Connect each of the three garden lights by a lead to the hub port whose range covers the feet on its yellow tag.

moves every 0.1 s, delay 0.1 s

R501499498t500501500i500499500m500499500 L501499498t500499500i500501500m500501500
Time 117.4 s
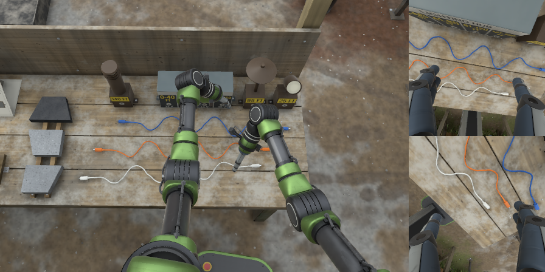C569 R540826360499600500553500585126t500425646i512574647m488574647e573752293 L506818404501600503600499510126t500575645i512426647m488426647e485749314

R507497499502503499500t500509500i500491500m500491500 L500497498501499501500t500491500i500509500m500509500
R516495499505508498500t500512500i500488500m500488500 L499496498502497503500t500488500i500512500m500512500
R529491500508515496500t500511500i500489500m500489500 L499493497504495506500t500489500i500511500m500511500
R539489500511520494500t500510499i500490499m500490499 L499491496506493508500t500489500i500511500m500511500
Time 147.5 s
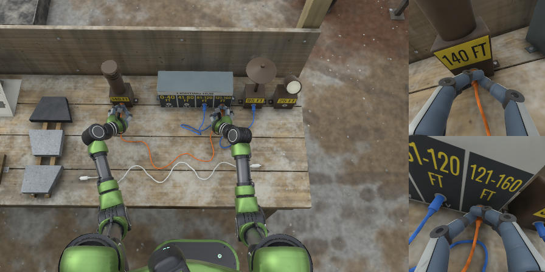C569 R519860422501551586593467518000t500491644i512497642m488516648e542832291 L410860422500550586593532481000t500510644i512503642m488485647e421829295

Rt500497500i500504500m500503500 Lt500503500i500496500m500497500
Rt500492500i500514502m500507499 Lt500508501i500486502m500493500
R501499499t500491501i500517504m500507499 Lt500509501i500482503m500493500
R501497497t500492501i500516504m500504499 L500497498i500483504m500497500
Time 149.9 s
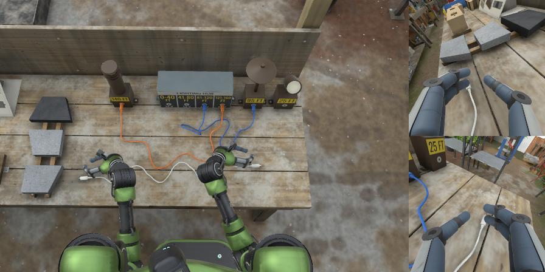C569 R546852365584550519538468413024t500479645i512520646m488520647e542839263 L384852352414550506525532591023t500521645i512480647m488480647e436839249

R512517490500513500500 L489517485500485500500
R509515494500509500500 L491515492500489500500
R505510497500505500500 L495511496
hold
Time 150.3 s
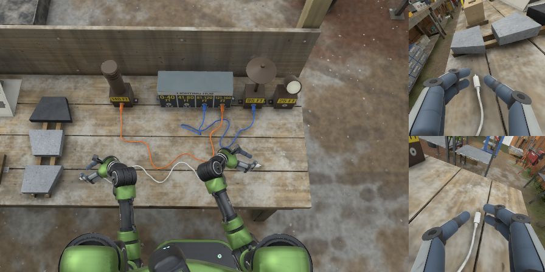C569 R550858362586550508527468409024t500479645i512520646m488520647e542839264 L381858348414550493511532594023t500521645i512480647m488480647e436839251

R501501499
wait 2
L500499499
R501501499t500504500i500496500m500496500 L500500499t500496500i500504500m500504500
R504507498t500504499i500497499m500497499 L497506497t500496499i500503499m500503499
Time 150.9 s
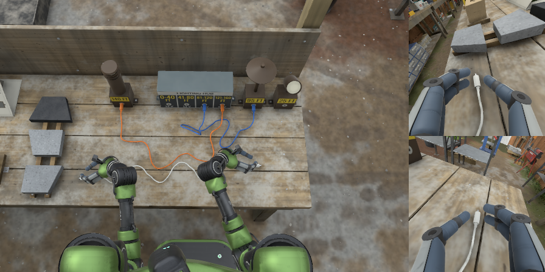C569 R550858362586550507526468409023t500480645i512519646m488520647e542839264 L381858348414550493511532594022t500520645i512481647m488480647e436839251

R507514496t500513495i500490497m500489497 L494513494t500486495i500511497m500511497
R508518495t500503499i500498499m500498499 L493518493t500497499i500502499m500503499
R507519495t500511496i500491497m500491497 L494519494t500490496i500508497m500509497
R505517497t500496503i500502502m500502502 L496517497t500505503i500497502m500497502
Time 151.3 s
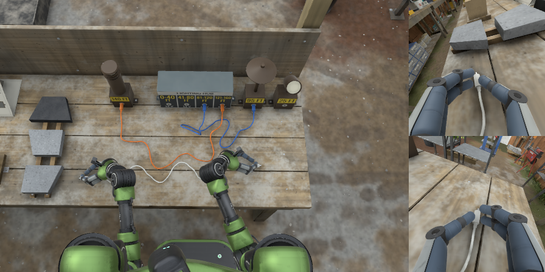C569 R552864361586550507526468409008t500488643i512513645m488513645e543839262 L379864346414550493511533594007t500512643i512487645m488487645e436839248

R503515498t500503500i500497500m500497500 L498514498t500497500i500503500m500503500
R502511499t500494503i500505502m500504502 L499510499500500501500t500506503i500496502m500496502
R501507499t500496502i500503501 L500507499
Rt500494502 L500505499t500505502m500497501
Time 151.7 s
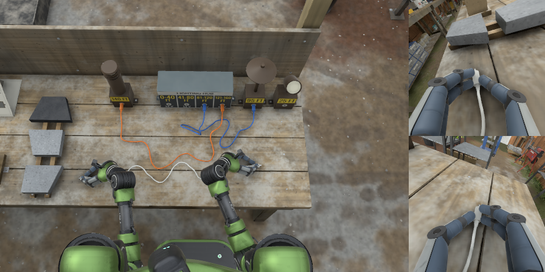C569 R553868361586550507526468409011t500486645i512514646m488514646e543839261 L378868346413550493511533594010t500514645i512486646m488486646e436839248

R500502499i500501501 Lt500504501
Lt500503501
hold
Rt500496501 L500501499t500503501
Rt500501501i500496500m500497500 Lt500498501i500503500m500504500
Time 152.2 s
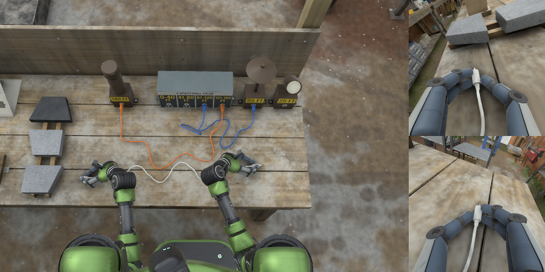C569 R553868361586550507526468409013t500486645i512515647m488515646e543839261 L378868346413549493511532594013t500515645i512485646m488485647e436839248

R500501499499499500500t500503501i500495500m500496500 Lt500497500i500504500m500505500
R500501499499498500500i500495500 L500501499500501499500t500496500
Rt500499500i500495500m500501500 Lt500501500i500504500m500500499
Ri500495500 Lt500501500i500504500m500500499
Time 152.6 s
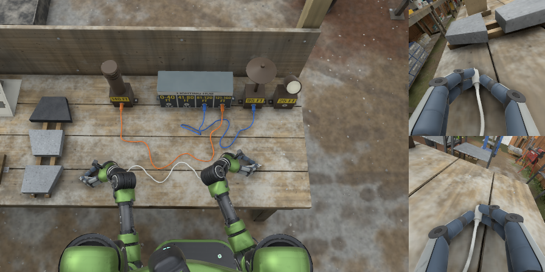C569 R553868361586550509528467410008t500487646i512510647m488514647e543839261 L378868346413550494512532594008t500513645i512489646m488486647e436839248

Ri500495500 Li500504500
Rt500503499i500498499m500497499 Li500504500
Rt500511496i500493496m500490497 Li500504500
R500499499t500518492i500488493m500485494 L500499499t500500501i500499500
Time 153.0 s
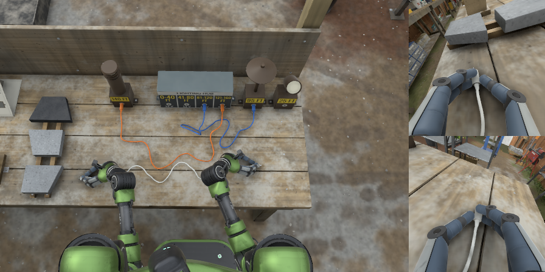C569 R553868361586550509528467410004t500489644i512505646m488515647e543839261 L378868346414550494512532594006t500513645i512493646m488485646e436839248

R501492500t500518491i500487494m500482493 L502491500500501500500t500493497i500504498m500506498
R502484501500498500500m500481492 L506482502500503500500t500485493i500510495m500512495
R507475505501493500500t500509496i500497499m500484494 L517473508500510500500t500483491i500512494m500514494
R512471509501486500500t500503499i500502501m500489496 L529471514500517500500t500492496i500505498m500510496
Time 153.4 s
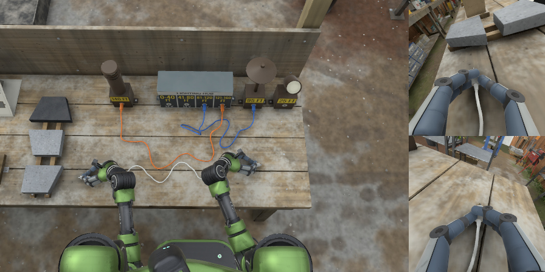C569 R554864362586550511530467411000t500492643i512499643m488515647e544839260 L380864347413550497516532593000t500508643i512499643m488485646e436839247

R518473514500480500500 L541474522500523500500t500497499i500499500
R522479518500475500500 L550479527500527500500i500499501
R525486521500473500500 L554486530500530500500t500495499
R526491522500472500500 L556492531500531500500t500492497i500502499m500512496
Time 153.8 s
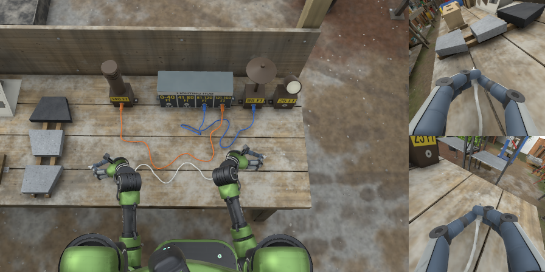C569 R560857368580550533553467422000t500491644i512501644m488515647e546839254 L395856356416550523542533585001t500510644i512499644m488485646e435839244

R526494523501472500500 L556496532500531500500t500490496i500504498m500514495
R526497523501472500500 L556498532500531500500t500488494i500506497m500515494
R527499523501472500500 L556500533501532500500t500487494i500507497m500517493
R527501523500472500500 L556502533501532499500t500486493i500507496m500519492
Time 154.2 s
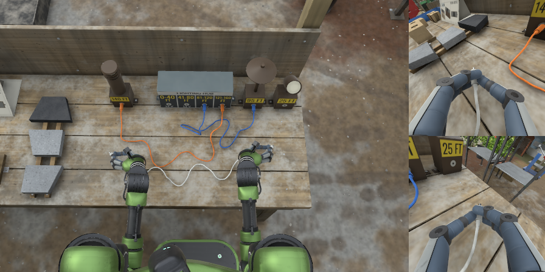C569 R569856377565551557575467443000t500491644i512501644m488515647e545839250 L415855368430550551570533564000t500508643i512501643m488485647e434839244

R527502525501471500500 L556503534500532499500
R526503526501471500500 L555503536500531499500t500486493i500507497m500520492
R526502529501471500500 L555503538500531500500
R526503531501471500500 L554504541500531500500i500506497
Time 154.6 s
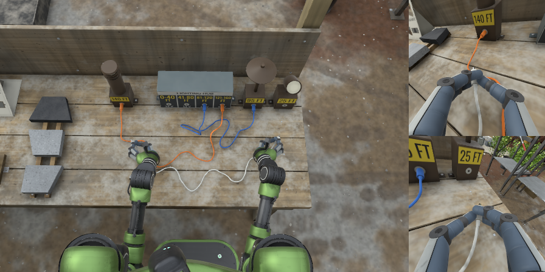C569 R578857386543550575590467471000t500491644i512501644m488515647e546839258 L434856381453550573588533534000t500508643i512502643m488485647e434839250

R526503535500471500500t500506498i500499500m500488496 L553504544500532500500
R525503538500472500500t500505499i500500499m500489496 L551505547500531499500
R523503541500475500500t500507497i500498499m500488495 L545505549500528499500
R519503542501478500500t500505498i500501500m500490496 L538504548500524499500
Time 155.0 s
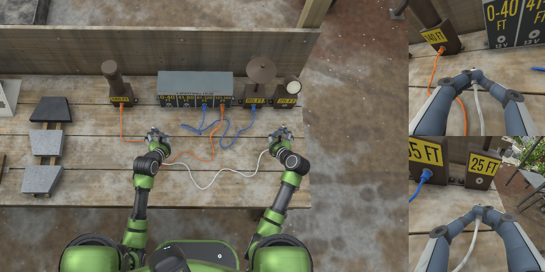C569 R586859399516550585595468502000t500490644i512501643m488514647e555837276 L453858397481550585594533501000t500508643i512502643m488486647e436839265

R514503539500484500500t500506497i500500501m500489496 L528503545500519499500
R509502534500488500500t500506498 L519503539500514499500
R505501526500493500500 L511502531500509499500
R502500519500496500500 L505502522500506500500m500520491
